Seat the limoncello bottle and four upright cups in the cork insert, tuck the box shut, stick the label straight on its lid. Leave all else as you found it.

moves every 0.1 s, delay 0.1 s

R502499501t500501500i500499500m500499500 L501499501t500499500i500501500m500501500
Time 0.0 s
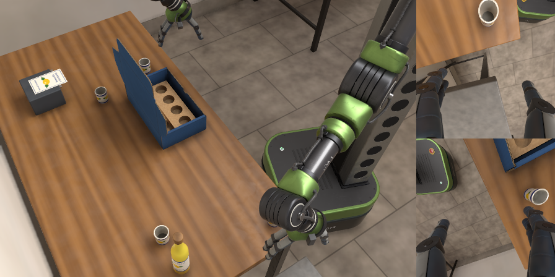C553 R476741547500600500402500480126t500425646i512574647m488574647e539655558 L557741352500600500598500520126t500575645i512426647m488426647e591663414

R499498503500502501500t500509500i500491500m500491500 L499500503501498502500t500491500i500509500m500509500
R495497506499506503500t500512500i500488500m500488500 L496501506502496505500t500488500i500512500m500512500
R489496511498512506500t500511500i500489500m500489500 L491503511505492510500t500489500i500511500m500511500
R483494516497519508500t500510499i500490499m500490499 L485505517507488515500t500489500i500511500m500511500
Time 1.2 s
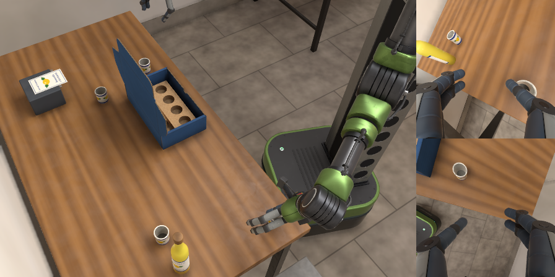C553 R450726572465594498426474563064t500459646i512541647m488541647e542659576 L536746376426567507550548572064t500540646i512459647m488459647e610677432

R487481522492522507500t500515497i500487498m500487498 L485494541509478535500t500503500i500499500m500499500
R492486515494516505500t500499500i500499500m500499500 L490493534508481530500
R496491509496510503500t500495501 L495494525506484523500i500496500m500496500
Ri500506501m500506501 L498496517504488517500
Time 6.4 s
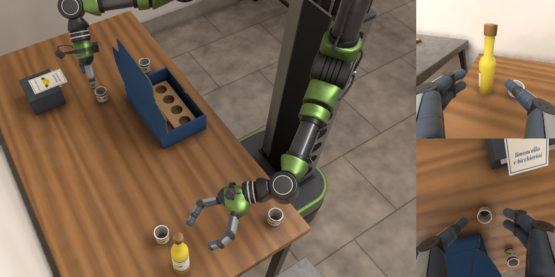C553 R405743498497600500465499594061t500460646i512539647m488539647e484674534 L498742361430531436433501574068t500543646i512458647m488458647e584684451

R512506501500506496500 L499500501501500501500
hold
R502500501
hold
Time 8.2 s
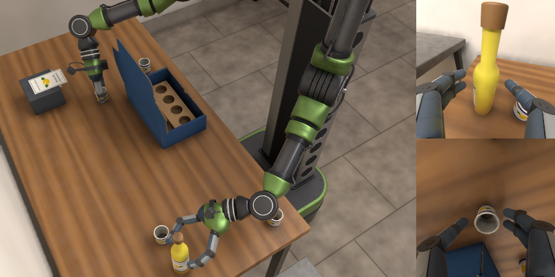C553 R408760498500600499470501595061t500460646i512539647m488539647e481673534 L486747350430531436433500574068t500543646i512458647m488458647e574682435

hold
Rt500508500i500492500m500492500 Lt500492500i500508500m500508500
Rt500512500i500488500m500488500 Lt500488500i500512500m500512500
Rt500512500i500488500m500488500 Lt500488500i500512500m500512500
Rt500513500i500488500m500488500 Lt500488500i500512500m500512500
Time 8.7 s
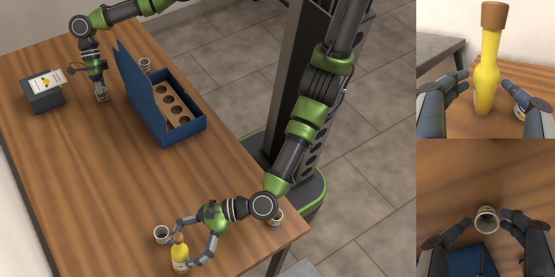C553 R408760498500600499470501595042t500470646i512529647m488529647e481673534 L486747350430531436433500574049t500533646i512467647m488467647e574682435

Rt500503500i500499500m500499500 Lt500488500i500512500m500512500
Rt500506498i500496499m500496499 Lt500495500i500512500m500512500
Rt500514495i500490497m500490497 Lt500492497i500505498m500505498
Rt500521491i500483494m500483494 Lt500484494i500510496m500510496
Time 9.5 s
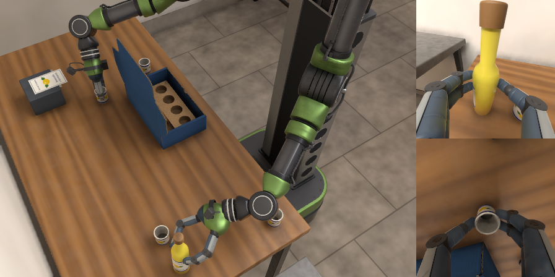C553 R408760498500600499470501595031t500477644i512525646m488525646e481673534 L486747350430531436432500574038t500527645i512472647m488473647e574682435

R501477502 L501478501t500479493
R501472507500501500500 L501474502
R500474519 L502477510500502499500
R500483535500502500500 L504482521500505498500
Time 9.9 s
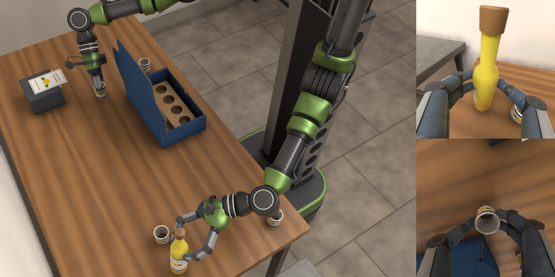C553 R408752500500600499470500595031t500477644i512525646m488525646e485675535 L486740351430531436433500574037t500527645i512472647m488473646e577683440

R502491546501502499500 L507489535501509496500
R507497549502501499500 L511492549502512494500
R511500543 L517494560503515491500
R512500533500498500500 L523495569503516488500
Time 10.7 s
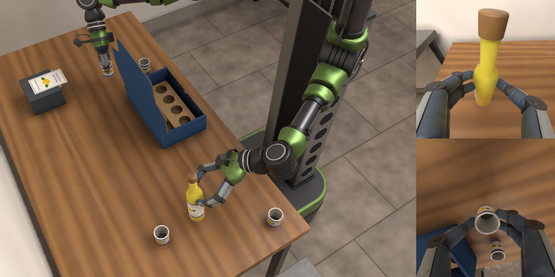C553 R411750521500600499470500595031t500477644i512525646m488525646e491678542 L498737392425556464462508592036t500526645i512472647m488475646e593682465

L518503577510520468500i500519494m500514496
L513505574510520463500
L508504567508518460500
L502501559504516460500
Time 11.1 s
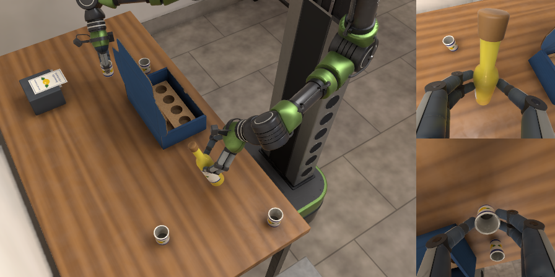C553 R411750521500600500470500595031t500477644i512525646m488525646e491678542 L503739418449585487487507599036t500526645i512472647m488475646e599681464

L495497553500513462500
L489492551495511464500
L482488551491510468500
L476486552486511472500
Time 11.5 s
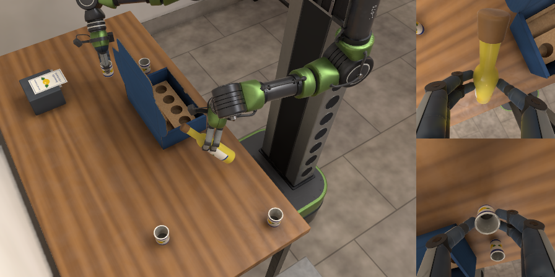C553 R411750521500600500470500595031t500477644i512525646m488525646e491678542 L501738436488599488505513599036t500526645i512472647m488475646e589683452

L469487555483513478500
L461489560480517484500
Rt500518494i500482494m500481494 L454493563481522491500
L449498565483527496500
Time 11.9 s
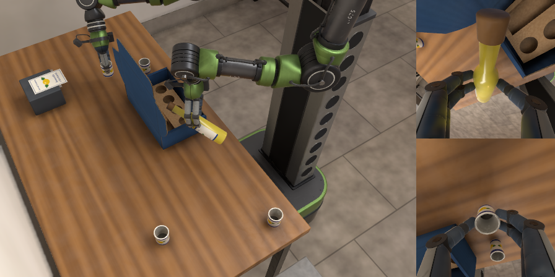C553 R411750521500600500470500595031t500477644i512525646m488525646e491678542 L488735454505594467527531591035t500526645i512472647m488476646e567682451

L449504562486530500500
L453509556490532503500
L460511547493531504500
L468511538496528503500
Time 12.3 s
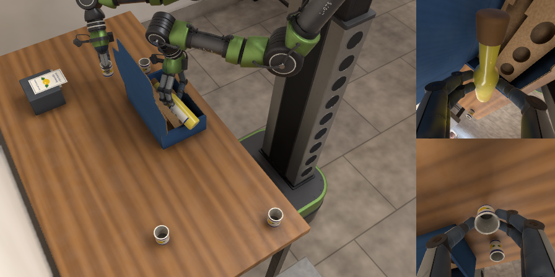C553 R411751522500600500470500595031t500476644i512525646m488525646e491678542 L471738473490588454556544570035t500526645i512472647m488476646e550677461

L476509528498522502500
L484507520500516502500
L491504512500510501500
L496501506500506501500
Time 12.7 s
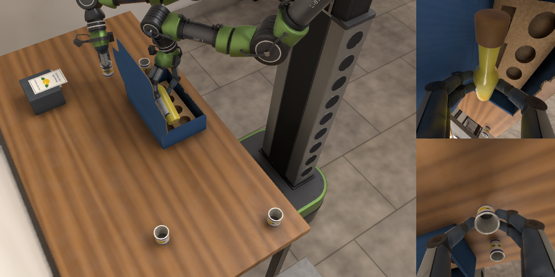C553 R411751521500600500470500595031t500476644i512525646m488525646e491678542 L463741482478587456569546556035t500526645i512472647m488476646e544674465

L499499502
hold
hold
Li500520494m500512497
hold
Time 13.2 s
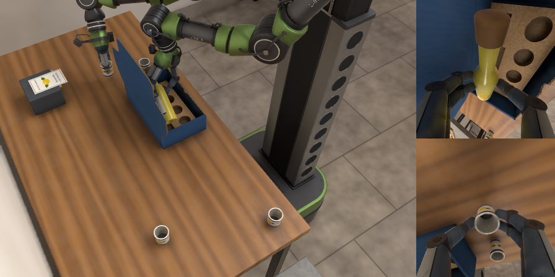C553 R411751521500600500470500595031t500476644i512525646m488525646e491678542 L463741482476587456570546554035t500526645i512472647m488476646e544674466

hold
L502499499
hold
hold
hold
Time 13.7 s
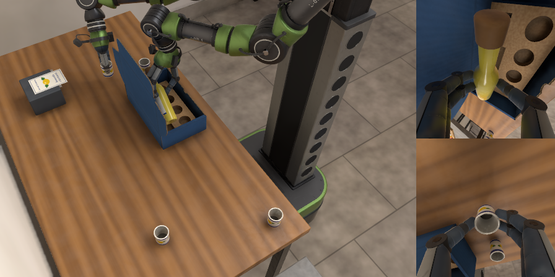C553 R411751521500600500470500595031t500476644i512525646m488525646e491678542 L463741482476587456570546554035t500526645i512472647m488476646e544674466

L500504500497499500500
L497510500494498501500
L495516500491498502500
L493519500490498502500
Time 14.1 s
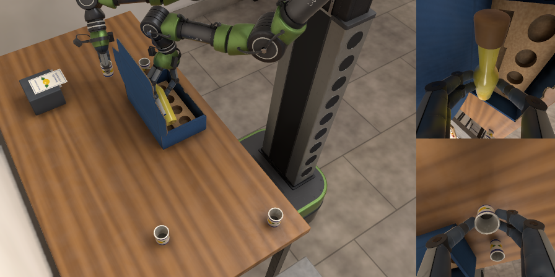C553 R411750521500600500470500595031t500476644i512525646m488525646e491678542 L462744482477584451569550552035t500526645i512472647m488476646e541672467

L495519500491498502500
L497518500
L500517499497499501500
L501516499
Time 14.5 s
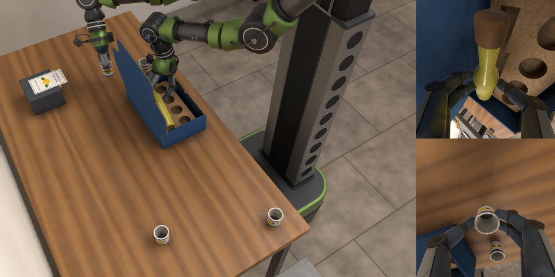C553 R411751522500600500470500595031t500476644i512525646m488525646e491678542 L460751481477579444567555549035t500526645i512472647m488476646e536668471

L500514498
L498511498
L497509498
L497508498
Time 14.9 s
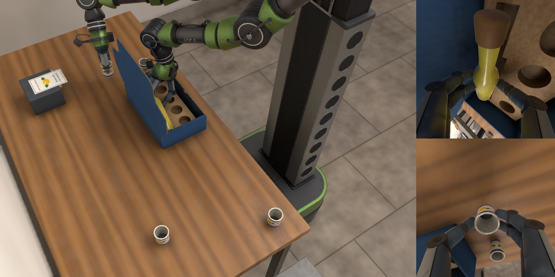C553 R411751521500600500470500595031t500476644i512525646m488525646e491678542 L459756481477579443567555549035t500526645i512472647m488476646e532666472

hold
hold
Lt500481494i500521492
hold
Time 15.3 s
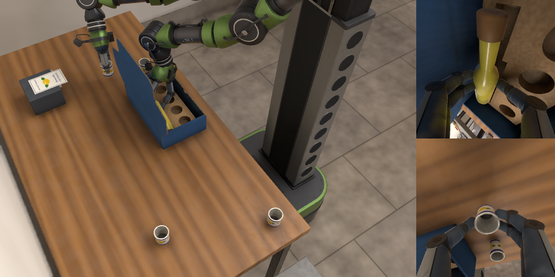C553 R411750522500600500470500595031t500476644i512525646m488525646e491678542 L458757481477579443567555549035t500526644i512472647m488476646e530664473

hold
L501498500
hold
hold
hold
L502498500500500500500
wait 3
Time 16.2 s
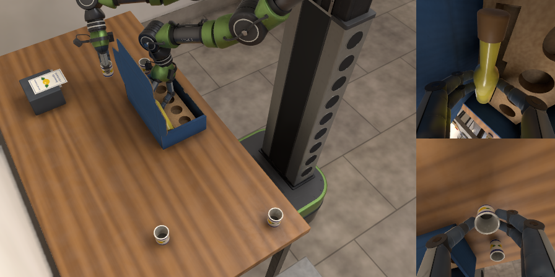C553 R411751521500600500470500595031t500476644i512525646m488525646e491678542 L458757481477579443567555549035t500527645i512473647m488476646e530664473

L501499499t500486496i500514495m500508498
Lt500496499i500504499m500502499
Lt500501500i500499500m500499500
Rt500518495i500482494 Lt500502500i500498500m500498500
Lt500503500i500497500m500497500
L502500500t500504500m500497500
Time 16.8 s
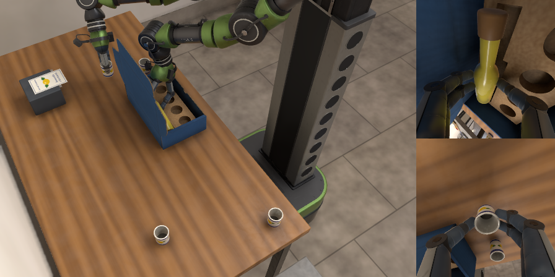C553 R411750521500600500470500595031t500476645i512524646m488524646e491678542 L458757481477579443567555549038t500528645i512471647m488475646e530664473

hold
Lt500504500
R502498501 L502498501
R504493508 L504493505t500505501
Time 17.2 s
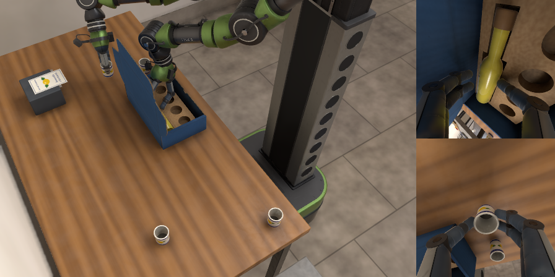C553 R411751521500600500470500595031t500475645i512524646m488524646e491678542 L458757481477579443567555549041t500529644i512469647m488472646e530664473

R507487517501498501500 L506487510500500501500
R516479526502495502500 L508479516t500502501m500498500
R526474527502492504500 L510475516t500499500m500497500
R539472516501487506500 L511477507501501500500t500499500
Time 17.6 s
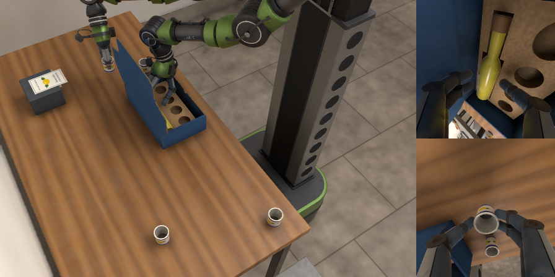C553 R414746528498600501467499594031t500475645i512524646m488524646e497680544 L460752484476579443567555549046t500533645i512469647m488471646e535667473

R549475500499482508500 L512484494502502500500
R558479479497476510500 L515490477503504500500m500499501
R564482462496473511500 L518494464504505501500
R567485451494472510500 L522494456504505501500
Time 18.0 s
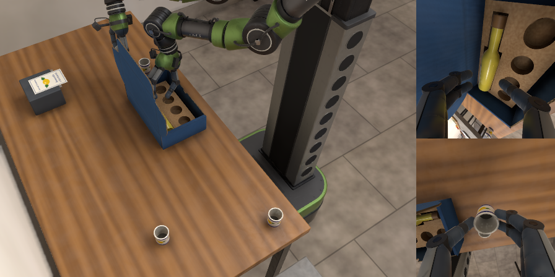C553 R430738527488599497447496585031t500475645i512524646m488524646e517683543 L463747482475580446568554549046t500532645i512469647m488469646e544674467

R567488445492475508500 L526492453504505501500
R565495442491480503500 L531489453504506502500
R562503440492487496500 L535487453504507502500
R556512440493496488500 L537483450504508502500
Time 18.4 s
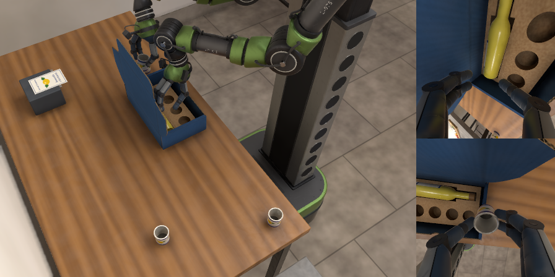C553 R452735508482597485426497567031t500475645i512523646m488524646e535683546 L472744466470583453571552547046t500532645i512469647m488469647e561681457

R550518442496503482500 L536480445504510502500
R541520450498508480500 L533478437504513502500
R532518459500510481500 L528478429504517501500
R523514471501509485500 L519483423503520501500
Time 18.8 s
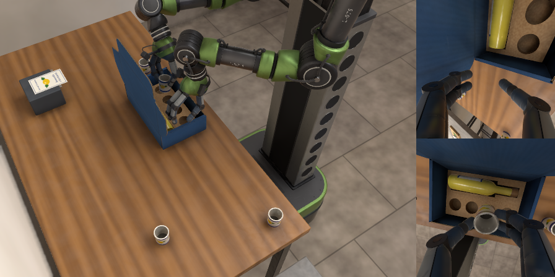C553 R469740489500598482429513569031t500475645i512523646m488524646e534683548 L484738447462585463575552541046t500532645i512469647m488469647e579684450

R516509480501507489500 L511489419502523500500
R509505490 L504497417501525498500
L500504418500527497500
L495508425499532497500
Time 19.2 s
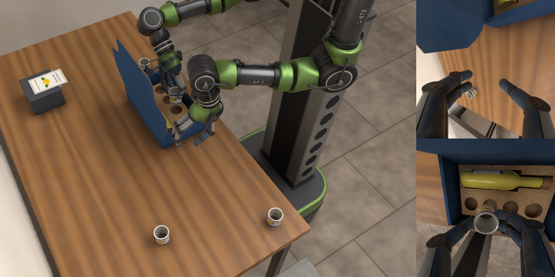C553 R474744483510598483436520575031t500475645i512523646m488524646e532683548 L487735420454586478584550520046t500532645i512469647m488469647e580684449

R501500500499500499500 L491510434498538498500
L488510445497544499500
L487511454495547499500
L486510463493549499500
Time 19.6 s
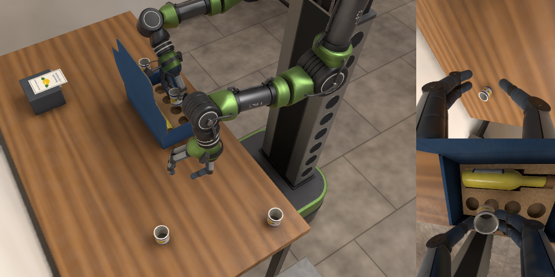C553 R474744483511598482437521574031t500475645i512523646m488524646e532683548 L484738399450587500585549480046t500532645i512469647m488469647e571683443

L487510469491550498500
L488510473489550497500
L489509475488550496500
Rt500520493i500484495m500483494 L490509476487549494500
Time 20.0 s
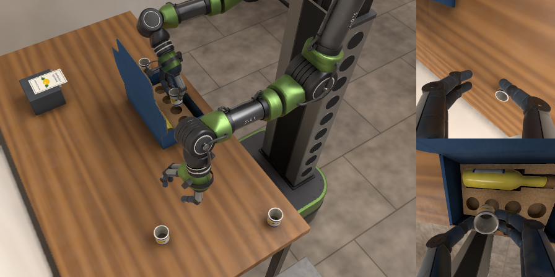C553 R474744483511598482437521574031t500475645i512523646m488524646e532683548 L480742388458589519560542432046t500532645i512469647m488469647e564681437

L491508476485548493500
L491507476484547493500
L490506475483546492500
L488504475482545492500
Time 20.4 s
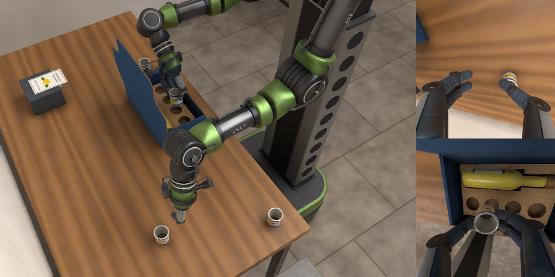C553 R474744483511598482437521574031t500475645i512523646m488524646e532683548 L477745380478595522514526404046t500532645i512469647m488469647e557678432

L488503475482541492500
L489501478483535493500
L490499482486527494500
L492499487489520495500
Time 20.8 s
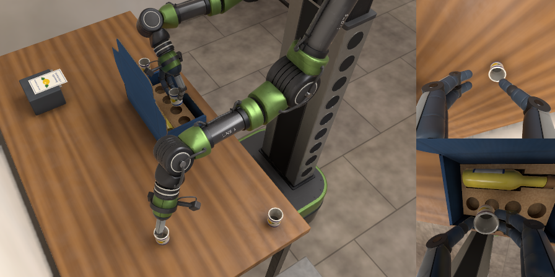C553 R474744483511598482437521574031t500475645i512523646m488524646e532683548 L473746371496600509469507405046t500532645i512469647m488469647e552676430

L493498491492515497500
L496499495495509498500
hold
hold
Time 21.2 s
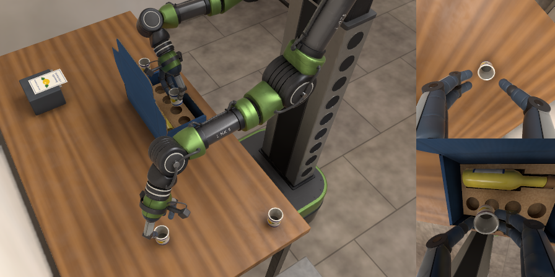C553 R474744483511598482437521574031t500475645i512523646m488524646e532683548 L471746368501600500454501411046t500532645i512469647m488469647e550675429

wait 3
L501499501
L501499502
hold
hold
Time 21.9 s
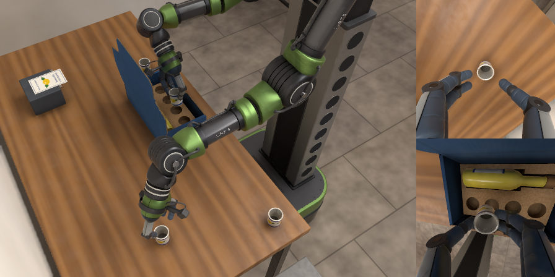C553 R474744483511598482437521574031t500475645i512523646m488524646e532683548 L471746368501600500454500411046t500532645i512469647m488469647e551675429

hold
R499507500501500500500 L500509501500500501500t500505501i500495500m500495500
R497515500 L500518500t500508501i500492500m500492500
R497521500 L500527500t500507500i500493500
R499522501 L500529500
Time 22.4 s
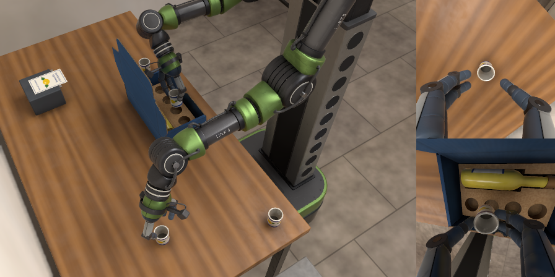C553 R474747482511598483437520575031t500475645i512523646m488524646e531683547 L471750368500600500454500411057t500537646i512464647m488464647e550675429

R500519501 L500527501
R501514501 L501523501
R501509502 L501515501
R500506503
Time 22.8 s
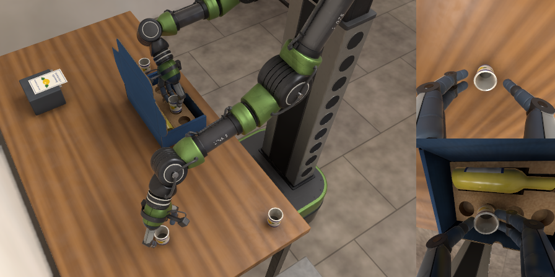C553 R473753483512598483437520575031t500475645i512523646m488524646e530683547 L470759368500600500454500411062t500540645i512461647m488461647e547673427

R499505503
R498504503502500501500
R500504502505500503500
R502504499508500505500
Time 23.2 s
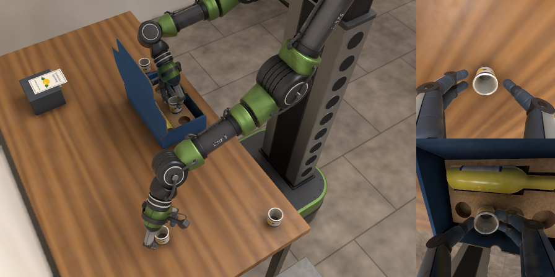C553 R473755484511598484436519575031t500475645i512523646m488524646e529683546 L470760368500600500454500411062t500540645i512461647m488461647e547673427

R504506497510500506500
R504507495511500507500
R504507495509500506500
R503506496507500505500
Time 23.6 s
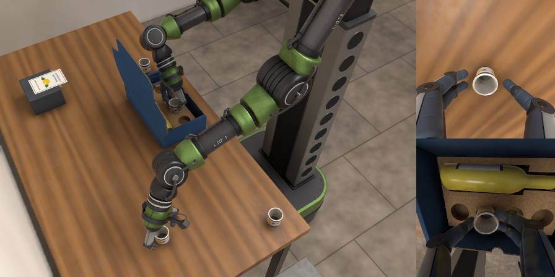C553 R474757482504600496436506576031t500475645i512523646m488524646e529683547 L471760368500600500454500411062t500540645i512461647m488461647e547673427

R502504498
hold
hold
hold
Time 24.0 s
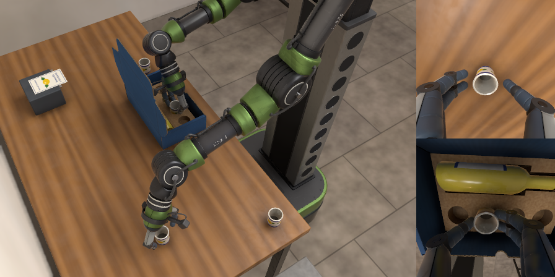C553 R474759482501600500435500576031t500475645i512523646m488524646e529683547 L470760368500600500454500411062t500540645i512461647m488461647e547673427

R501500501t500516495i500488497m500487496 Lt500496500i500504500m500504500
Rt500505499i500496499m500496499 Lt500488500i500512500m500512500
Rt500499500i500501500m500501500 Lt500488500i500512500m500512500
Rt500498500i500502500m500502500 Lt500488500i500512500m500512500
Rt500497500i500503500m500503500 Lt500488500i500512500m500512500
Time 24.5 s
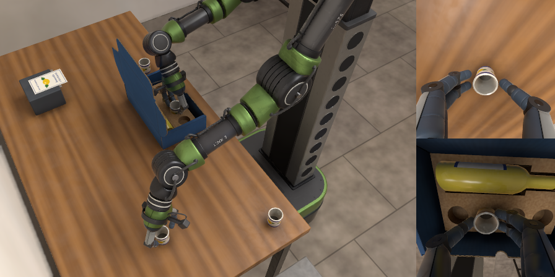C553 R474759482501600500435500576034t500473646i512525646m488525646e529683547 L471760368500600500454500411041t500529645i512471647m488471647e547673427

Rt500496500i500504500m500504500 Lt500495499i500504499m500505499
Rt500495500i500505500m500505500 Lt500489496i500508497m500509497
Rt500497500m500503500 Lt500481492i500514495m500515494
Rm500502500 Lt500480492i500515495m500516494
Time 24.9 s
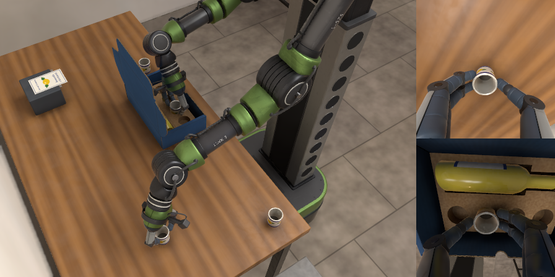C553 R474759482501600500435500576043t500469646i512529646m488530646e529683547 L471760368500600500454500411032t500525645i512476646m488475647e547673427

Lt500480492i500517495m500518494
R501498500 L501497501t500481493
R501491500 L501488501
R501482500 L501478501
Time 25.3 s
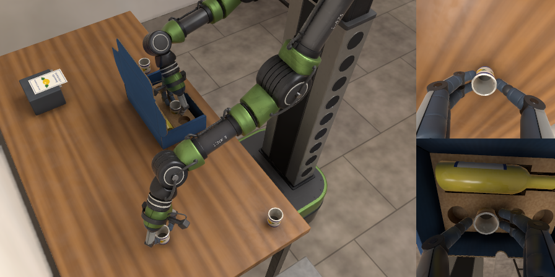C553 R474759482501600500435500576045t500468646i512531646m488531646e529683547 L471760368500600500454500411031t500524644i512476646m488475646e547674427

R500468501 L500472500
R501457501 L500473500
R501451501 L501481501
R501452501
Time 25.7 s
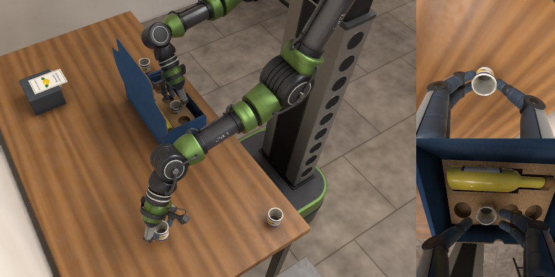C553 R474748482500600500435500576045t500468646i512531646m488531646e530683549 L470752368500600500454500411031t500524644i512476646m488475646e550675429

R501461501
R500472501
R500484501
hold
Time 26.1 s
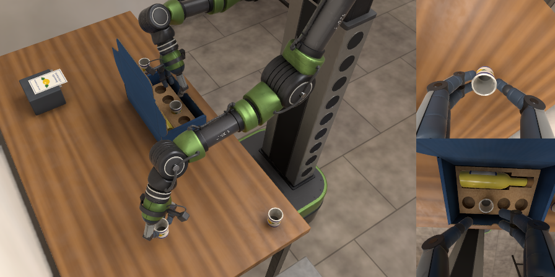C553 R474735482500600500435500576045t500468646i512531646m488531646e531683549 L470750368500600500454500411031t500524644i512476646m488475646e550675429

R501497500
hold
hold
R501500501
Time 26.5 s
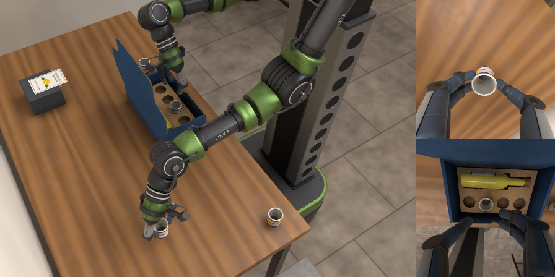C553 R474734482501600500435500576045t500468646i512531646m488531646e530683548 L470750368500600500454500411031t500524644i512476646m488475646e550675429

hold
hold
R501500501
hold
R501500501
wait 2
B498497500
B493487500
B487473500
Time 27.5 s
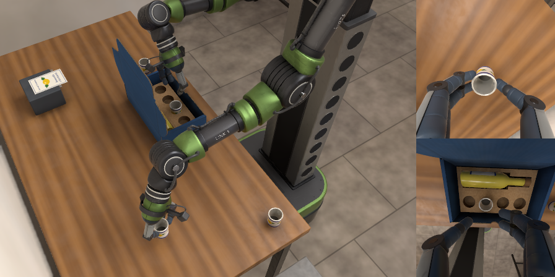C553 R474734482501600500435500576045t500468646i512531646m488531646e530683551 L470751369500600500454500411031t500524644i512476646m488475646e550675432

B481461499
B476453499
B474450499
B475451499
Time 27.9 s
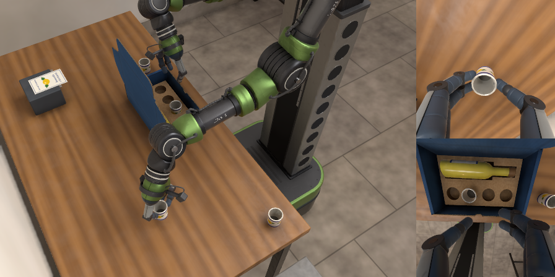C553 R472734503501600500436500577045t500468646i512531646m488531646e529683573 L468750389500600500454500411031t500524644i512476646m488475646e548675453

B478457499
B483467499
B490480500
hold
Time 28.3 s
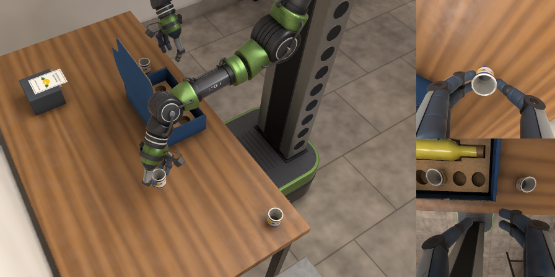C553 R470734523501600500436501577045t500468646i512531646m488531646e526683589 L466750409500600499453500412031t500524644i512476646m488475646e545675469

hold
hold
hold
hold
